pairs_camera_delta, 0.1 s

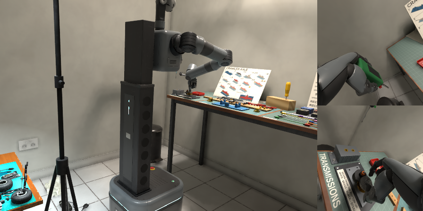R 269 -123 1974, -2 96 28, 31 -26 91, 15, tips 18 23 108, 26 66 109, 6 44 74, -13 40 66. L 180 -403 2228, -5 98 21, -70 11 -71, 36, tips 16 -18 123, 26 -70 124, 6 -70 125, -16 -87 121. Base. Camera 1135, 5 -98 -21

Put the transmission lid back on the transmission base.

R: position x=+1 y=-19 z=-5 grip=-2 thumb thumb_x=-1 thumb_y=+3 thumb_z=+0 index index_x=+0 index_y=-1 index_z=+0 middle middle_x=+0 middle_y=+0 middle_z=+0 ring ring_x=+0 ring_y=+0 ring_z=+0 | L: position x=+0 y=-1 z=-1 grip=-15 thumb thumb_x=+6 thumb_y=-37 thumb_z=-12 index index_x=-2 index_y=+24 index_z=-8 middle middle_x=+0 middle_y=+15 middle_z=-6 ring ring_x=+0 ring_y=+0 ring_z=+0 | base forward=+0 left=+0 turn_left=+0.0
